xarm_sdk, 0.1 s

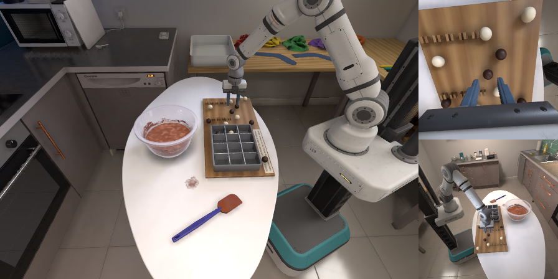R 304 -468 79, -1 1 -100, -92 40 1, 35. Base. Camera 818 307 688, -32 -65 -69, -90 44 1
arm.set_servo_cartesian([303.8, -467.9, 78.9, 179.6, 0.1, -113.5])
arm.set_gripper_position(273)
base.move(0.0, 0.0, 0.0)

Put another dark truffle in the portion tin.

arm.set_servo_cartesian([303.8, -466.9, 53.7, 179.7, 0.3, -113.5])
base.move(-0.1, 0.0, 0.0)
